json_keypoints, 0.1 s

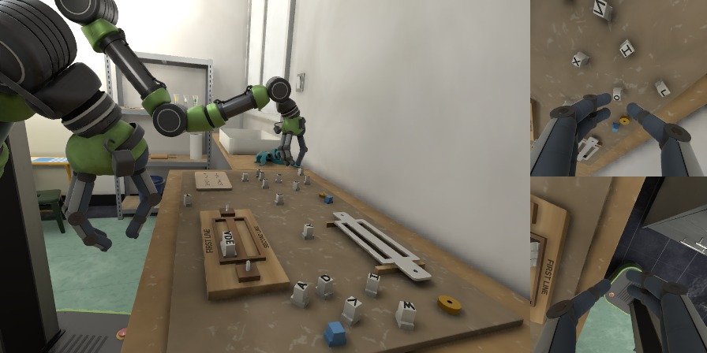R 405 -293 895, 0 0 -100, -72 -69 0, 21, tips 0 -19 145, 12 18 146, -12 18 146. L 705 233 903, 7 -27 -96, 77 63 -12, 21, tips 0 20 145, 12 -18 147, -12 -18 147. Base. Camera 596 -625 1080, 2 96 -27, 100 0 7
{"right": {"points": [404.5, -292.7, 1015.0, 419.1, -278.4, 895.0, 389.9, -306.7, 895.0], "thumb": [0.0, -19.4, 145.1], "index": [11.5, 18.4, 146.4], "middle": [-11.5, 18.4, 146.4]}, "left": {"points": [696.4, 265.0, 1018.5, 721.0, 245.5, 900.9, 689.6, 220.1, 905.6], "thumb": [0.0, 19.7, 145.3], "index": [11.5, -18.2, 146.7], "middle": [-11.5, -18.1, 147.0]}, "base": [0.0, 0.0, 0.000]}

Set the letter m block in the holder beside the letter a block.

{"right": {"points": [404.5, -292.9, 1015.0, 419.3, -278.3, 895.0, 389.7, -306.9, 895.0], "thumb": [0.0, -19.6, 145.2], "index": [11.5, 18.6, 146.1], "middle": [-11.5, 18.6, 146.1]}, "left": {"points": [721.1, 341.8, 1018.4, 747.0, 325.1, 900.6, 720.0, 294.6, 906.1], "thumb": [0.0, 20.1, 145.3], "index": [11.5, -18.4, 146.7], "middle": [-11.5, -18.0, 146.9]}, "base": [0.1, 0.2, 0.000]}
